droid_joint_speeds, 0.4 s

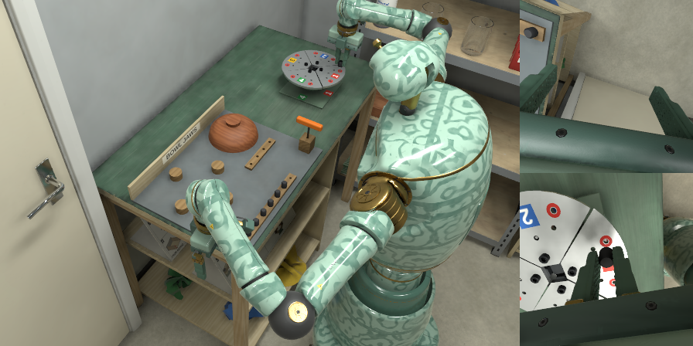R joints 113 93 -93 109 133 -121 -26, 388 -507 142, 1 0 -100, -99 13 -1, 16. L joints 63 75 -32 113 150 -148 94, 422 420 169, -1 0 -100, -1 100 0, 110. Torso joints 249. Base. Camera 74 994 1178, 26 -63 -74, -92 -40 2

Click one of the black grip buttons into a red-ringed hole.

[-0.08, 0.04, -0.08, 0.02, -0.21, 0.23, -0.15, 1.00, 0.00, 0.00, 0.00, 0.00, 0.00, 0.00, 0.00, 0.00, 0.000, 0.000, 0.000, 0.000]
